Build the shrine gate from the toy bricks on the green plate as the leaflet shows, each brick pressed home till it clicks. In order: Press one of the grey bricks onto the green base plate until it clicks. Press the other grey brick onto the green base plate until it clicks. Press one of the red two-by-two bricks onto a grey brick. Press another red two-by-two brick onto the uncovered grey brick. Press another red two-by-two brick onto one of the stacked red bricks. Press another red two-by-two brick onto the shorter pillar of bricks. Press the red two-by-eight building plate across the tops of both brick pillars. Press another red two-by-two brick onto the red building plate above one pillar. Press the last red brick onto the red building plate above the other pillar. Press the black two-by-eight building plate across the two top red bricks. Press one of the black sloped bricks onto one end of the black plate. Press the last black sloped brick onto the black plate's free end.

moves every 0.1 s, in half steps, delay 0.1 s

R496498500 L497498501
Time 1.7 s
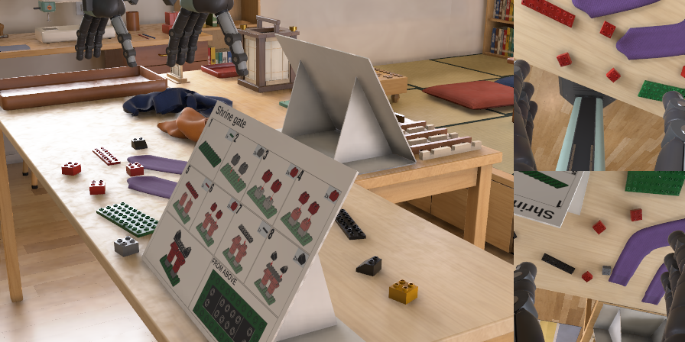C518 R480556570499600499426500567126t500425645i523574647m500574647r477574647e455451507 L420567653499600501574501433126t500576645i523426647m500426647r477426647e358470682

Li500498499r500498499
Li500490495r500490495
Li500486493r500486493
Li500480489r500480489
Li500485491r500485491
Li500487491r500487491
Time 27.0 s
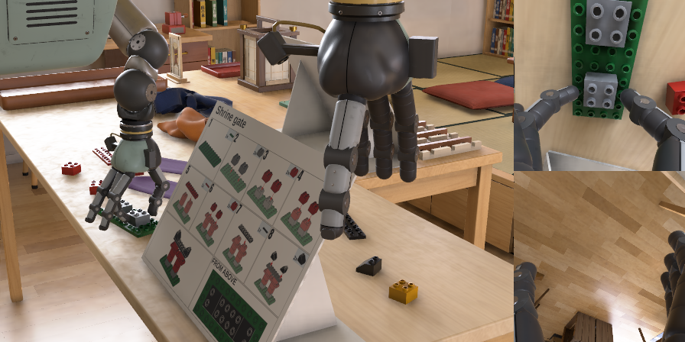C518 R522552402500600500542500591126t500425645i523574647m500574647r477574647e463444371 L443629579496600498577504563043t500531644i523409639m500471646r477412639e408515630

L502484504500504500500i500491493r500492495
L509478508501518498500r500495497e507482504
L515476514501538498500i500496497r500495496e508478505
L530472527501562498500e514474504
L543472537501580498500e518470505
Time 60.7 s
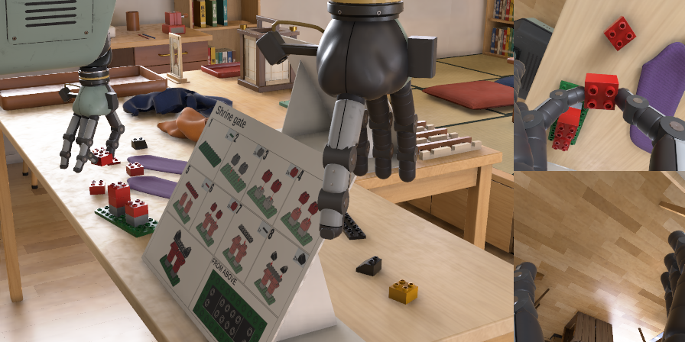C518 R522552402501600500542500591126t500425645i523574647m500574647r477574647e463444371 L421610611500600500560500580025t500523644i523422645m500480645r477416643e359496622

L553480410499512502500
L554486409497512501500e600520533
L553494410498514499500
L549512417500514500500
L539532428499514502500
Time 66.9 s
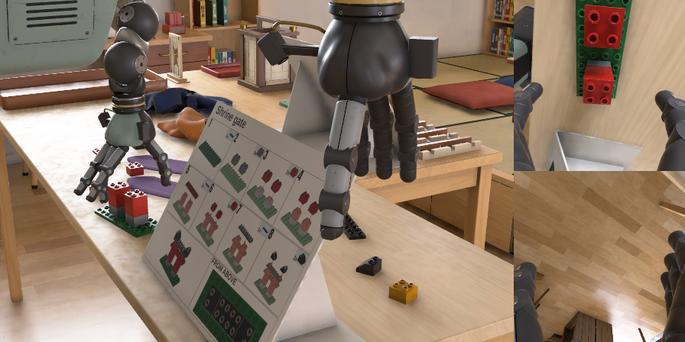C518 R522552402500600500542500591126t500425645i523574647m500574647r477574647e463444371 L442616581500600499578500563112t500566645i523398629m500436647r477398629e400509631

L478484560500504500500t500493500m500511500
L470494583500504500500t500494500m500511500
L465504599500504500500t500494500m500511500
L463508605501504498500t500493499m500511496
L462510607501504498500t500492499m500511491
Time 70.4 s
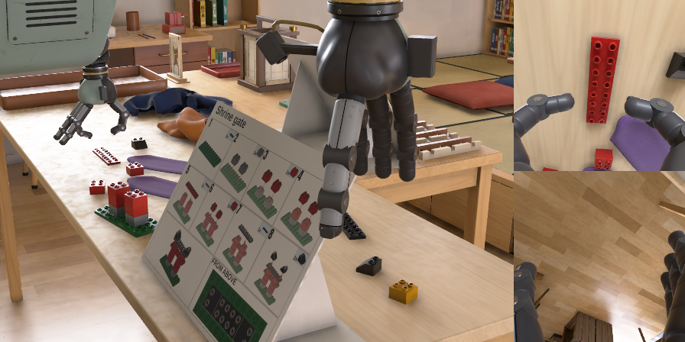C518 R522552402501600500542500591126t500425645i523574647m500574647r477574647e463444371 L404623690501600500588499548045t500533629i523398629m500469630r477399631e385506631

L507534485499502502500
L507540485499504502500m500502500r500498498
L505538489t500501501m500501500
L503534492t500499500m500504499r500499499
L500522496t500501500m500501500r500498498
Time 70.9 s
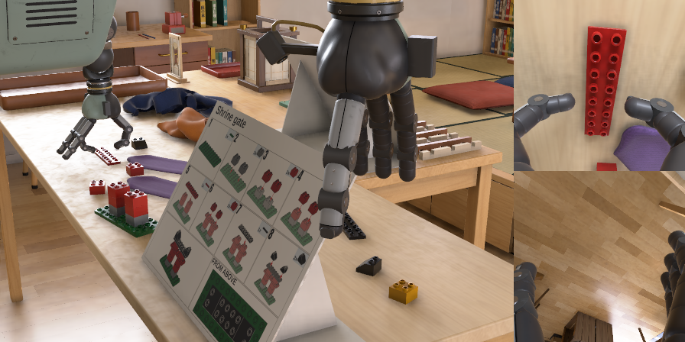C518 R522552402501600500542500591126t500425645i523574647m500574647r477574647e463444371 L406633687500600499589501546045t500533629i523398629m500470630r477399631e390511630

L498514496t500497499m500504500
L499506497
Lt500495500
Lt500494499i500501501m500506498r500499499
Lt500490497i500504503m500513495r500502502
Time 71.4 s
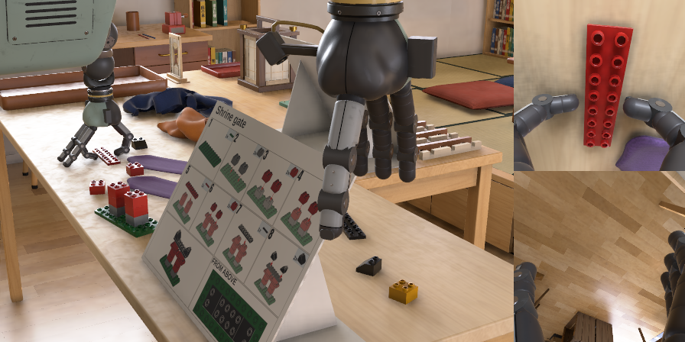C518 R522552402501600500542500591126t500425645i523574647m500574647r477574647e463444371 L406636686500600500589501546039t500531628i523398629m500474630r477400631e392514630

Lt500488496i500507506m500517493r500505504
L498502499t500489496m500514494r500508507
Lt500491498m500510497
Lt500490497i500508506m500512496
Lt500489497i500508506m500514495r500508506
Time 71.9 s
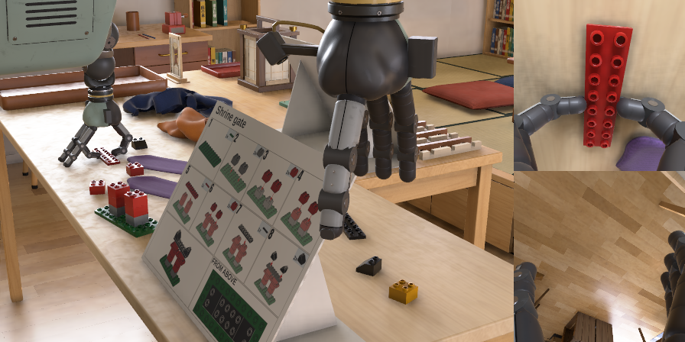C518 R522552402501600500542500591126t500425645i523574647m500574647r477574647e463444371 L405636686499600499589502546026t500524628i523400632m500481628r477401633e392514630

Lt500489496i500508506m500515494r500508506
hold
hold
L503502499
L501496498
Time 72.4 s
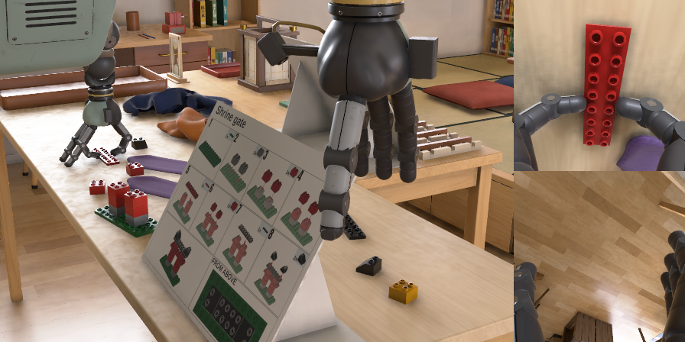C518 R522553402500600500542500591126t500425645i523574647m500574647r477574647e463444371 L405635686498600499589502546025t500524629i523404635m500480629r477405635e393514630

L503490495t500489495i500507505m500516491
L505484489t500487494m500518490
L508478477502496497500i500506504
L509472463
L517470444501496498500
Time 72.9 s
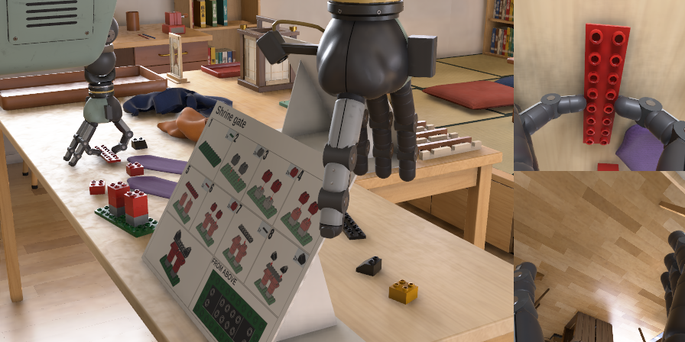C518 R522552402501600500542500591126t500425645i523574647m500574647r477574647e463444371 L407633684499600499588501547025t500523629i523411640m500480630r477412640e387510630

L523472424500494500500
L531472408500494500500
L533472400500494500500i500502501m500519490r500499499
L534472396
L535474394500496500500
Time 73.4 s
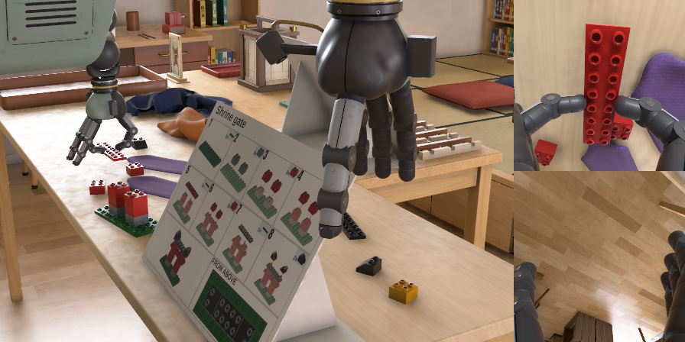C518 R522552402501600500542500591126t500425645i523574647m500574647r477574647e463444371 L414625663499600500586500552025t500523629i523413641m500480630r477413641e373502628

L533476393498494499500i500502501
L533476393497494501500
L534476396499496502500
L533474393500496500500i500502501
L533476393498494499500
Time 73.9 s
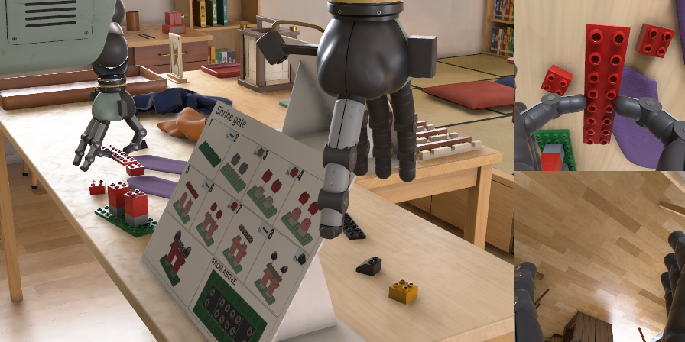C518 R522552402501600500542500591126t500425645i523574647m500574647r477574647e463444371 L424619634499600500583501555025t500523630i523416643m500480630r477415643e368499626

L532480395e530504512
L533484393497496501500
L534488398500494500500
L529496400499494502500
L528500411i500502501
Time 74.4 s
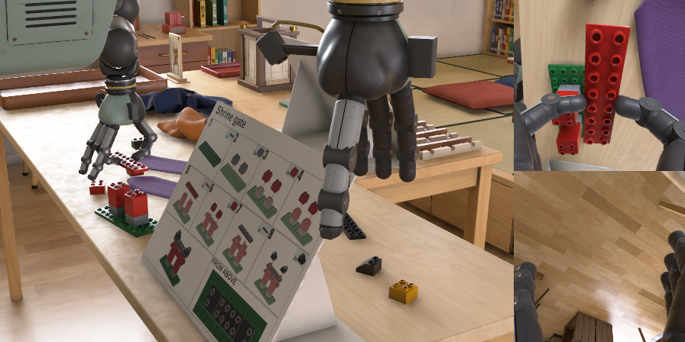C518 R522552402501600500542500591126t500425645i523574647m500574647r477574647e463444371 L434614605499600500580500559025t500523630i523417643m500481630r477416643e377502629

L522502433497496501500
L513504454498494499500
L505506470
L502508482500498500500
L501506491
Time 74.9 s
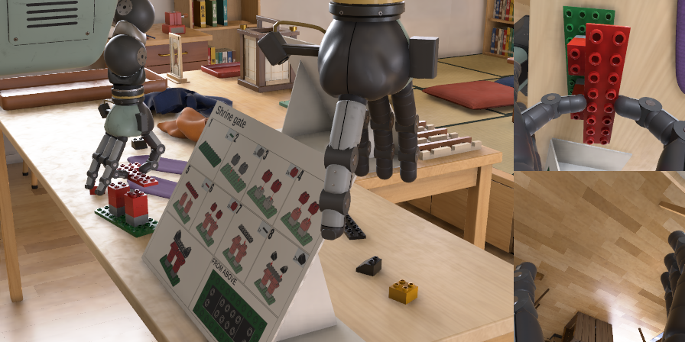C518 R522552402500600500542500591126t500425645i523574647m500574647r477574647e463444371 L440615589499600500578501563025t500523630i523419644m500481630r477416643e391507631

L500506496
hold
hold
hold
hold
hold
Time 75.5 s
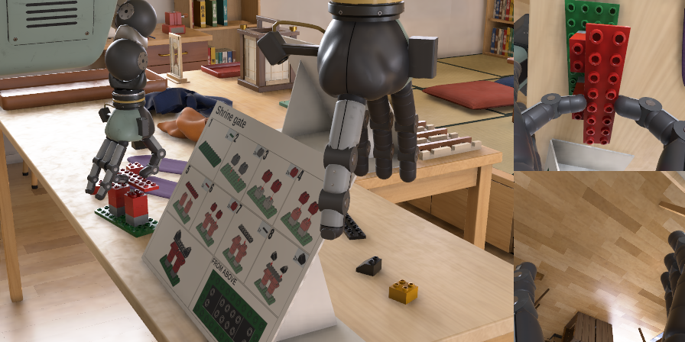C518 R522552402500600500542500591126t500425645i523574647m500574647r477574647e463444371 L440616588499600500578501563025t500523630i523419644m500481630r477416643e393508631

L499500502
hold
L497498501
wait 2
L493502496501500498500
L487504491
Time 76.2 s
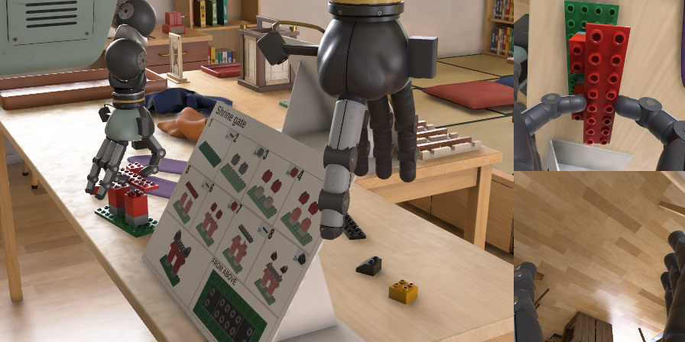C518 R522552402500600500542500591126t500425645i523574647m500574647r477574647e463444371 L440616588499600500578501563025t500523630i523419644m500481630r477416643e393508631

L483504489502500497500
L485504490503500495500
L488504492
L494504494501500498500
L495506497501500498500
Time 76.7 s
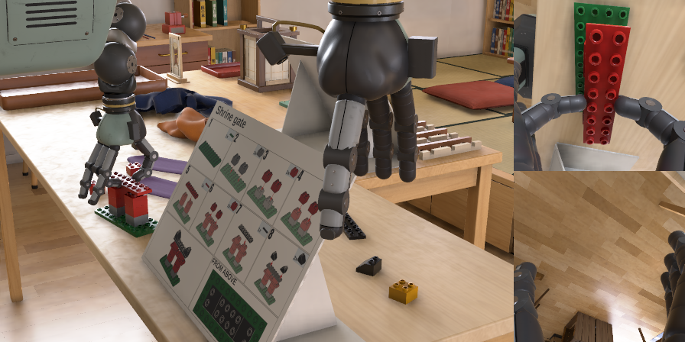C518 R522552402501600500542500591126t500425645i523574647m500574647r477574647e463444371 L437617586502600502578498563025t500523630i523419644m500481630r477416643e390509631

L498506499
hold
L498502499
L498506499
L498506499
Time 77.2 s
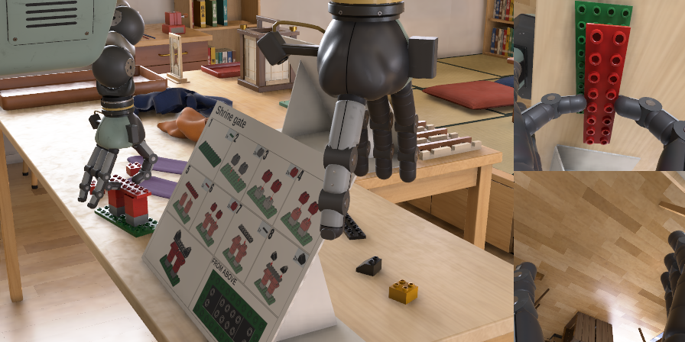C518 R522552402500600500542500591126t500425645i523574647m500574647r477574647e463444371 L437619585502600502578497563025t500523630i523419644m500481630r477416643e390509631

L498506499
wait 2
L498510499
L498512499
L498514499m500518492
L498518499
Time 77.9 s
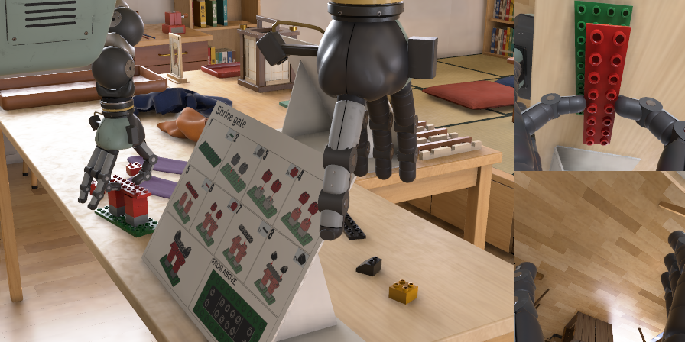C518 R522552402501600500542500591126t500425645i523574647m500574647r477574647e463444371 L437619585503600502578496563025t500523629i523419644m500480629r477416643e390510631

L497518501
L497516501
hold
hold
L496506500t500490496m500514495r500497498
L496500500t500497499m500505499r500499499
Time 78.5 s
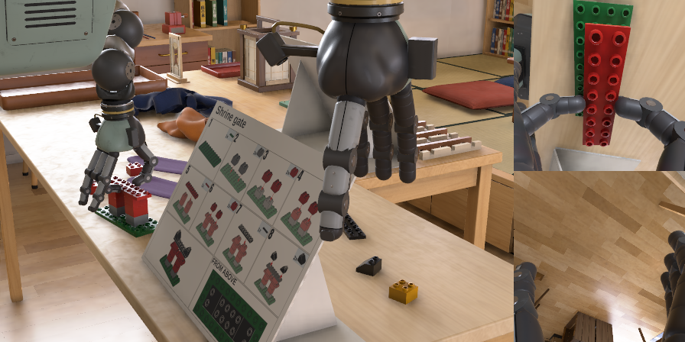C518 R522553401501600500542500591126t500425645i523574647m500574647r477574647e463444371 L437620585503600503578496563026t500523628i523419644m500480629r477416643e390510631

L497498501t500500499m500501500r500499500
L498498499t500501500m500499500
Lr500498499
L497498498t500502500m500498500
Lt500504500i500496498m500496500r500496498
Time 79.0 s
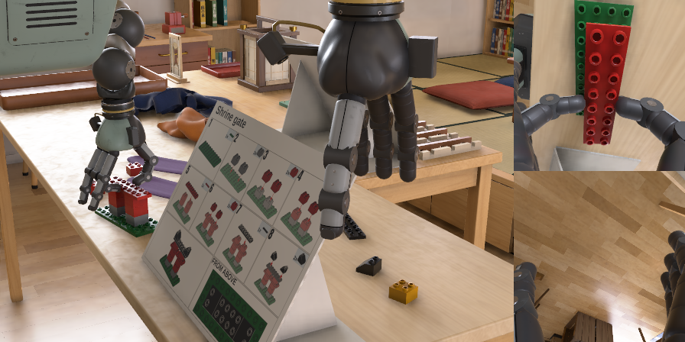C518 R522552402501600500542500591126t500425645i523574647m500574647r477574647e463444371 L437620585502600502578497563027t500524628i523419644m500479629r477415643e390510631

Lt500508501i500490494m500492501r500492495
Li500487492m500492501r500493496
Li500488492r500489492
Li500489492r500493495
Lt500501500i500491493m500498501r500492494
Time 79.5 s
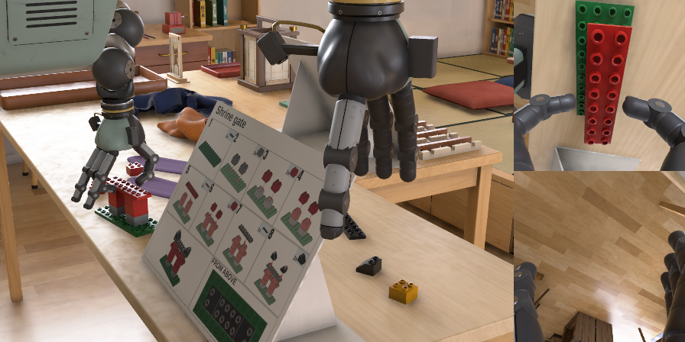C518 R522552402501600500542500591126t500425645i523574647m500574647r477574647e463444371 L437620585502600502578497563042t500531629i523406636m500471630r477406637e390510631

Li500493494r500494495
L499492502r500495496
L498484503r500496496
L496476509500502500500i500498498
L496474521i500497497
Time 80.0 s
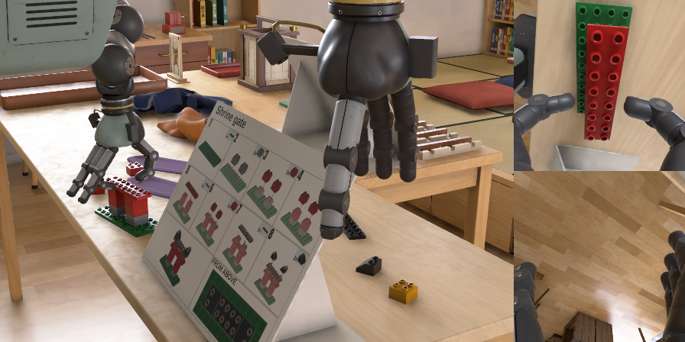C518 R522552402500600500542500591126t500425645i523574647m500574647r477574647e463444371 L436617586502600502578497563044t500532629i523400631m500470631r477399631e389509631

L494478543500504500500
L491486563500506500500
L489496583500508500500
L486506596499508502500
L486512600499508502500
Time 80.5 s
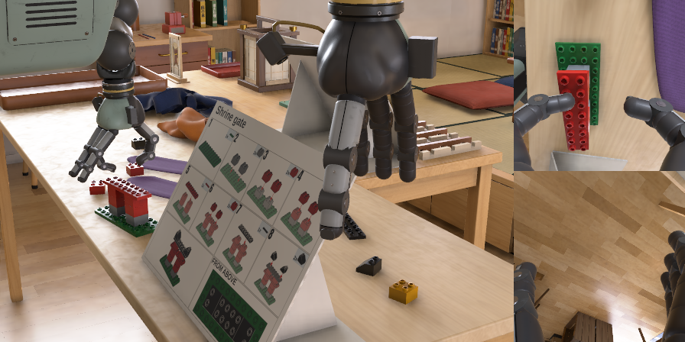C518 R522552402501600500542500591126t500425645i523574647m500574647r477574647e463444371 L434614602502600502581498558044t500532629i523400631m500470631r477398629e378503629

L487514601500508500500
L487514598500506500500
L485512597502506501500
L487512598502508501500
L487514598500508500500
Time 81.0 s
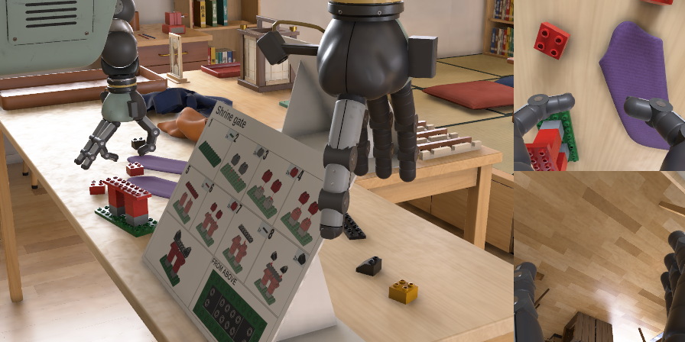C518 R522552402501600500542500591126t500425645i523574647m500574647r477574647e463444371 L430618629501600501585499553044t500532629i523400631m500470631r477398629e371500627

L487514598500508500500e515496507
L487512594500506500500
L491508577502506501500
L490506553502506501500
L493502536
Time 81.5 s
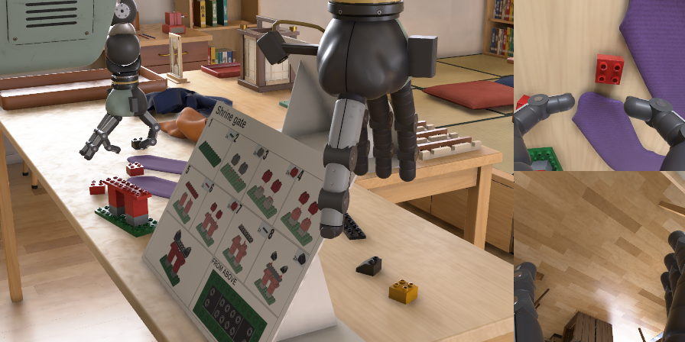C518 R522552402501600500542500591126t500425645i523574647m500574647r477574647e463444371 L427621653500600500588500547044t500532629i523400631m500470631r477398629e376501629

L496502521500504500500
L497500508
hold
L498498499
hold
L499500497
L502512494
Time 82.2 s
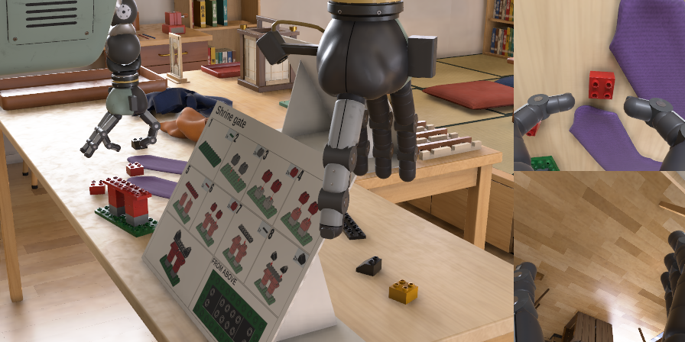C518 R522552402501600500542500591126t500425645i523574647m500574647r477574647e463444371 L426622658500600500589500545044t500532629i523400631m500470631r477398629e378501629

L505524492
L506532490
L508534488t500498500i500498498m500502500
L505534492t500497499m500503499r500501501
L502532494t500494499i500500499m500507498r500503503
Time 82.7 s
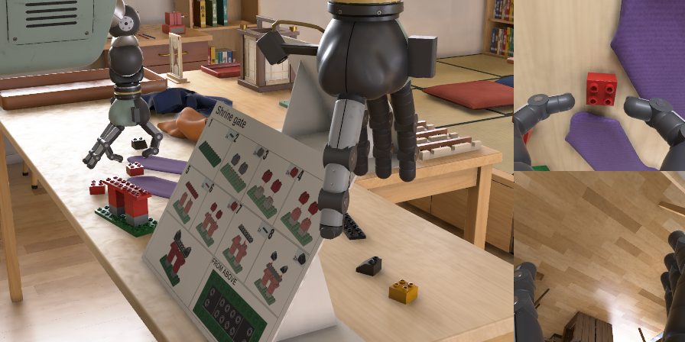C518 R522552402501600500542500591126t500425645i523574647m500574647r477574647e463444371 L428629656500600500589500545044t500532629i523400631m500470631r477398629e382504630

L498524496t500496500i500497497m500502500r500499500
L498516499t500498499i500497497m500503499r500499500
L498508499t500495498i500498498m500508497r500503502
Lt500501500i500496496m500501500r500500499
Lt500498499i500497497m500504499r500501501
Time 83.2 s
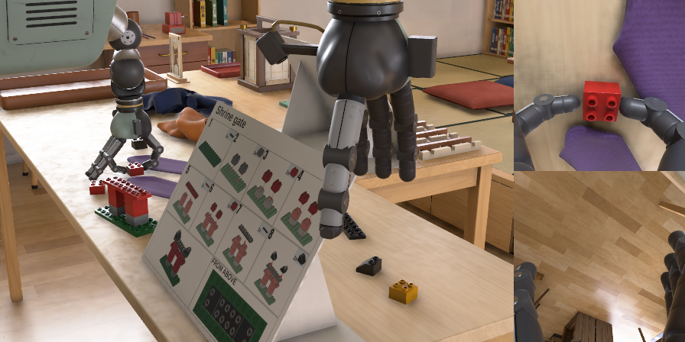C518 R522552402501600500542500591126t500425645i523574647m500574647r477574647e463444371 L428635655500600500589500545033t500527628i523402633m500476629r477399630e385507630

Lt500500501i500495495m500501501r500497498
Lt500494498i500497498m500509497r500502502
Lt500490496i500501500m500516493r500506505
Lt500488495i500504503m500517492
Lt500487495i500506505m500518492r500506505
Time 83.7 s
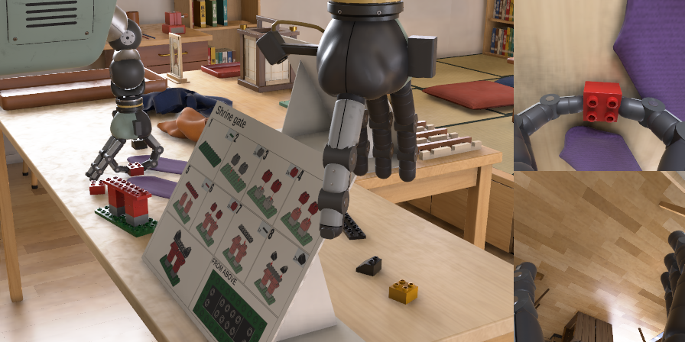C518 R522552402501600500542500591126t500425645i523574647m500574647r477574647e463444371 L428635655500600500589500545027t500525628i523402633m500480628r477400632e385507630

Li500507505r500506505
Lr500507505
Li500507505
hold
L500498500i500507504m500519490r500505504
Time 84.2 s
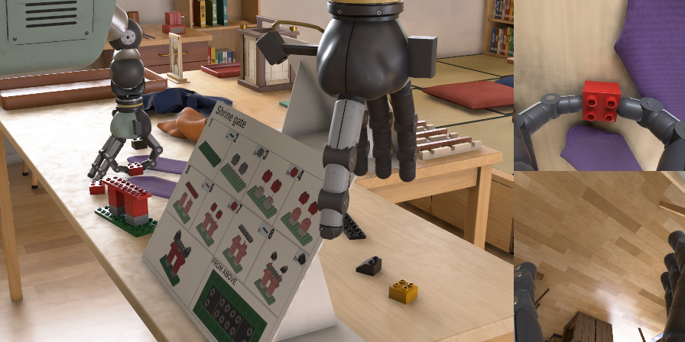C518 R522552402501600500542500591126t500425645i523574647m500574647r477574647e463444371 L428635655499600500589501545026t500523628i523408637m500480630r477408638e385507630

L500490500i500504503r500506504
L499482497501498498500
L498470489i500504502
L498460477501496498500i500501500
L501454453502494501500
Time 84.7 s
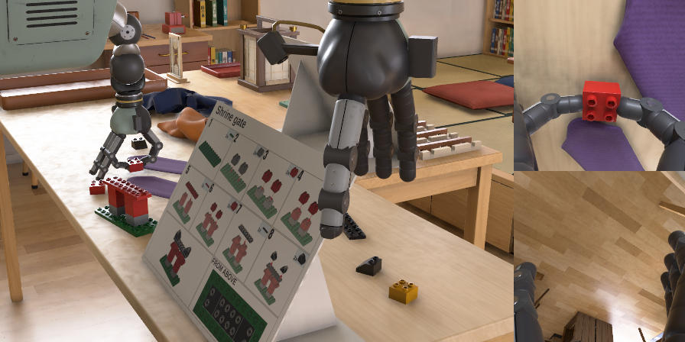C518 R522552402500600500542500591126t500425645i523574647m500574647r477574647e463444371 L428631654500600500589500546026t500523628i523412641m500480630r477413641e382505630

L502452430502492501500
L503456410502492501500
L502464397500492500500
L502468390499492502500
L502470390499492502500
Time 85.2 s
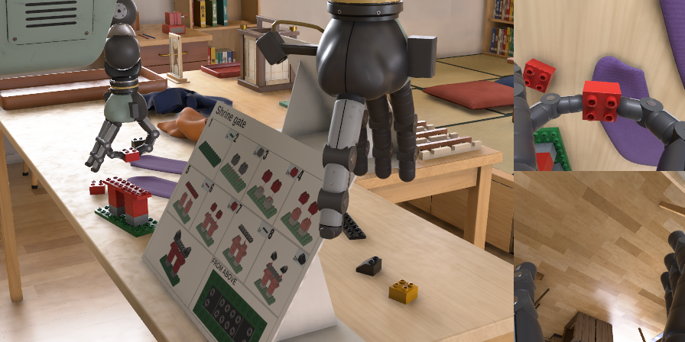C518 R522552402501600500542500591126t500425645i523574647m500574647r477574647e463444371 L429620635500600501586500552026t500523628i523417644m500480630r477414642e373501628

L503472388500492500500
L502476390500490500500
L502484397499490502500e531506511
L502490404499492502500
L502498430502492501500
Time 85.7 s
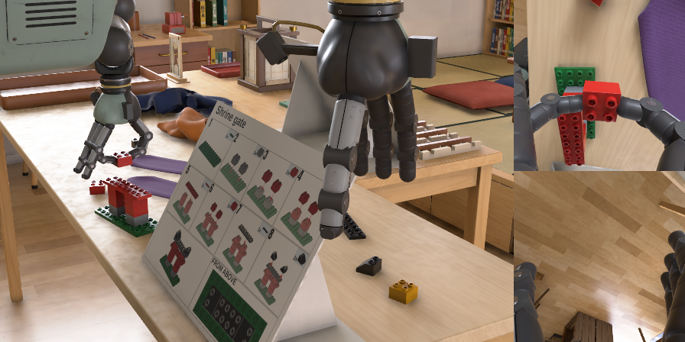C518 R522552402501600500542500591126t500425645i523574647m500574647r477574647e463444371 L431613605499600502581500559026t500523628i523417644m500480630r477414642e375501628

L500504452499494502500
L500506471499496502500
L497508482499496502500
L498508492
L499506497
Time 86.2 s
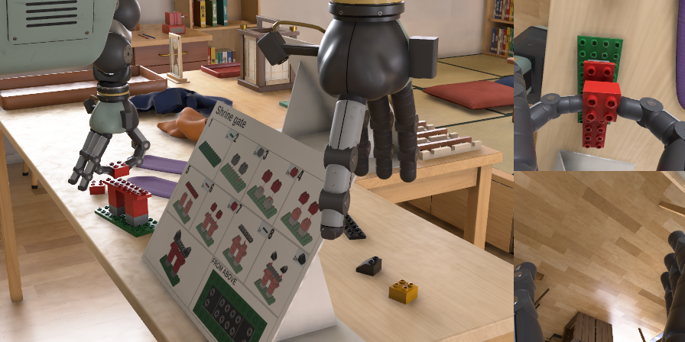C518 R522552402500600500542500591126t500425645i523574647m500574647r477574647e463444371 L431614593497600502578501563026t500523628i523417644m500480630r477414642e383505630

hold
L498500499
L498500499501500498500
hold
hold
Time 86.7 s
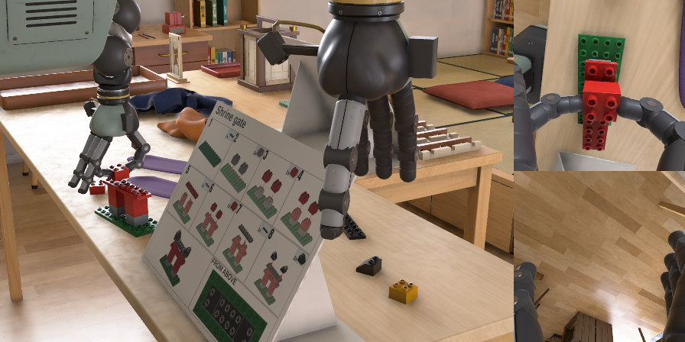C518 R522552402500600500542500591126t500425645i523574647m500574647r477574647e463444371 L432615592497600502577501563026t500523628i523417644m500480630r477414642e383505630

L497502498497500498500
L497504498493500496500
L498504499
L498504499
L498504499
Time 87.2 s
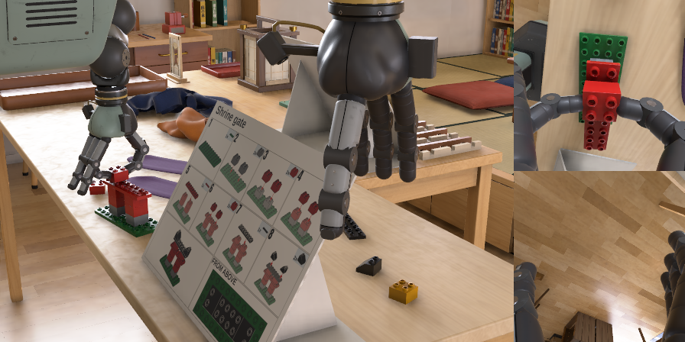C518 R522552402501600500542500591126t500425645i523574647m500574647r477574647e463444371 L431616592499600499577501563026t500523628i523417644m500480630r477414642e381505630

L498504499
L498506499
L498510499
L498512499498500499500
L498514499
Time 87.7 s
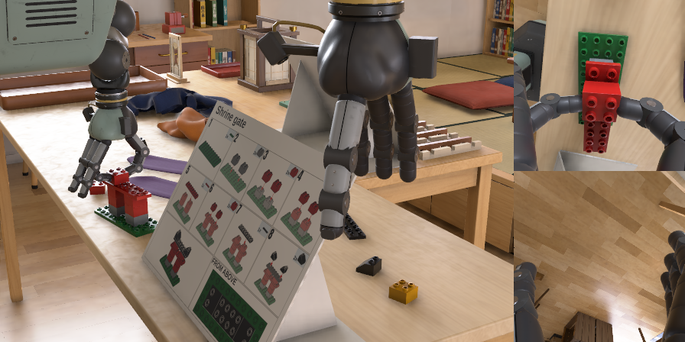C518 R522552402501600500542500591126t500425645i523574647m500574647r477574647e463444371 L431617592499600500577501563026t500523628i523417644m500480629r477414642e381505630

hold
hold
L498502499t500492497i500495497m500515493
L498498499t500497499i500498499m500506498
L498496499t500501500i500500501m500501500
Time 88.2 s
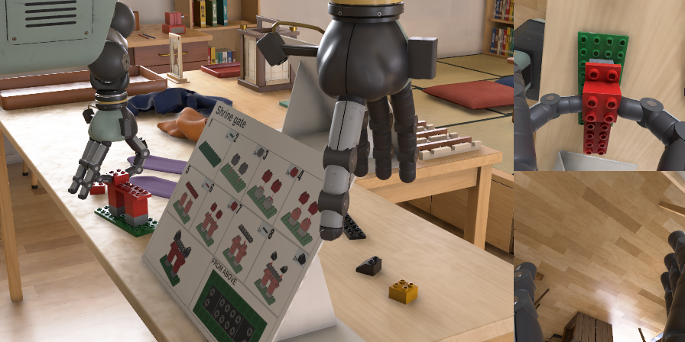C518 R522553402500600500542500591126t500425645i523574647m500574647r477574647e463444371 L431618592500600499577501563026t500524628i523416643m500480629r477414642e381505630

Li500501501m500499500
hold
L497498501t500501499i500502502m500499499
Lt500503500i500496498m500496500r500496498
L498498499t500508501i500490494m500492500r500492495
Lt500508501i500489493m500492501r500489492
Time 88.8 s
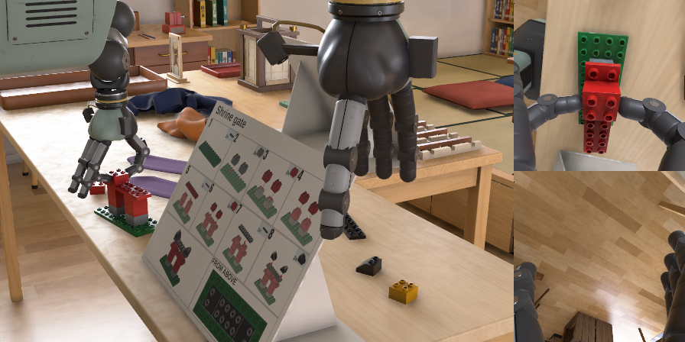C518 R522552402500600500542500591126t500425645i523574647m500574647r477574647e463444371 L431617592500600499577501563031t500526628i523417644m500477629r477413641e380505630

Lt500505501i500487490r500490492
Li500492494r500493494
L498498499r500493494
L497492501
L496484502i500496496r500494495
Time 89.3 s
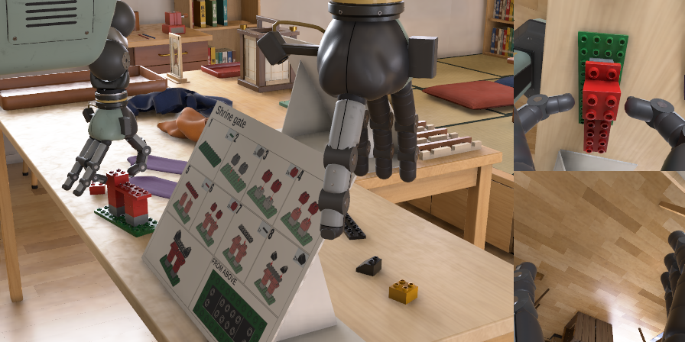C518 R522552402500600500542500591126t500425645i523574647m500574647r477574647e463444371 L431617592500600499577501563045t500533629i523404635m500470630r477404635e381505630

L494478510500506500500i500496496r500494495
L487476520500512500500r500496496
L478484538503520499500r500497497
L468498558503526499500
L459512576500530500500
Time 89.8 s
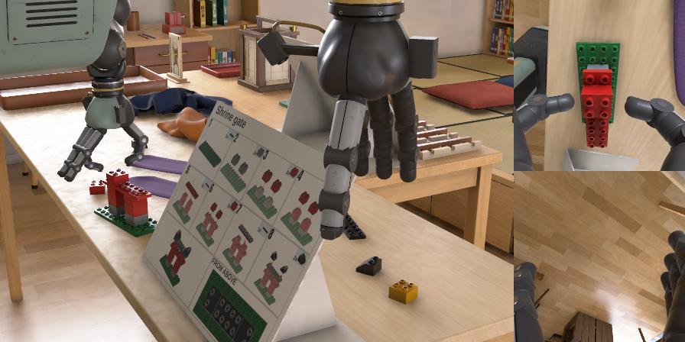C518 R522552402500600500542500591126t500425645i523574647m500574647r477574647e463444371 L429612597500600499583501556046t500533629i523404634m500470630r477399630e374501628

L453524588500530500500
L449532594501530498500
L452532590501532498500
L460524569503530499500
L472516551503526499500
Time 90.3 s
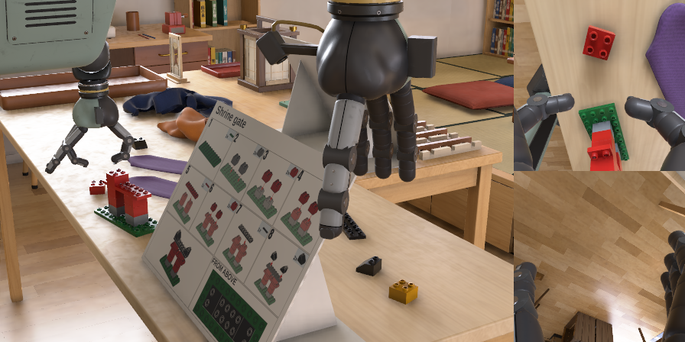C518 R522552402501600500542500591126t500425645i523574647m500574647r477574647e463444371 L416619619500600499595501531046t500533629i523404634m500469630r477398629e361497623

L481510530501520498500
L488504519500512500500
L493502507500506500500
L499500502
hold
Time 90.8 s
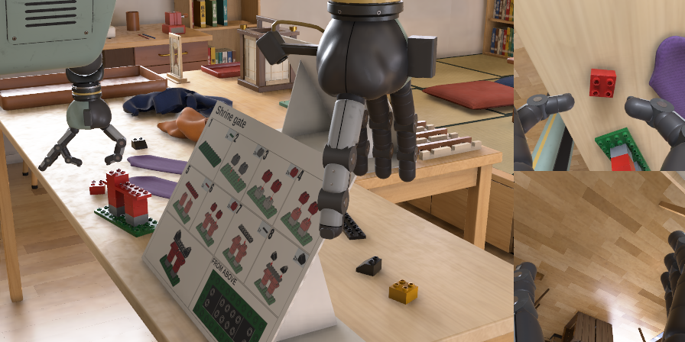C518 R522552402501600500542500591126t500425645i523574647m500574647r477574647e463444371 L412622628500600499599500515046t500533629i523404634m500469630r477398629e359496622

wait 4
L501500498
hold
L499498497
hold
L498498499
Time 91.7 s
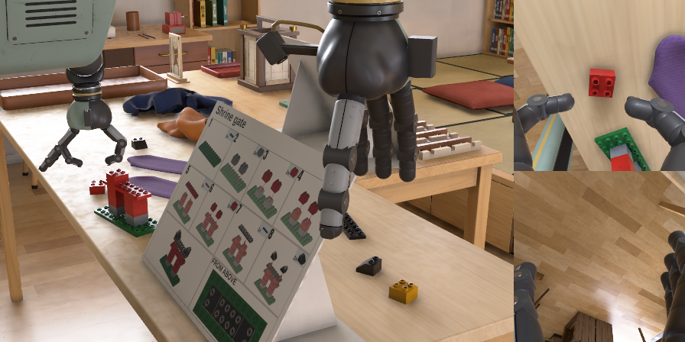C518 R522552402501600500542500591126t500425645i523574647m500574647r477574647e463444371 L412622628500600500599500515046t500533629i523404634m500469630r477398629e360496622

L499506497
L502518494
L504528491
L503534488502502501500
L503536492t500498500i500494495m500503500
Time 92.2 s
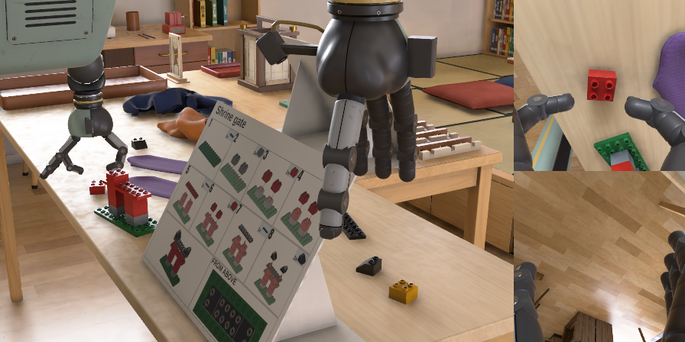C518 R522552402501600500542500591126t500425645i523574647m500574647r477574647e463444371 L413627627500600500599500514046t500533629i523404634m500469630r477398629e362498623

L500534496t500500501m500502500
L500528496t500495499i500497497m500509498r500504503
L499520497t500495500i500497497m500502501r500499500
L498512499t500496499m500502500r500499500
Lt500493498i500502502m500508498r500502502
